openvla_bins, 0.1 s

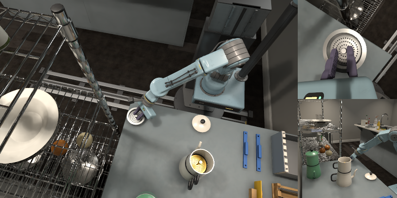R -64 74 964, -58 64 50, -51 -76 40, 21. Camera 918, 0 -45 -89

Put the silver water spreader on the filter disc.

128 128 128 128 128 128 75
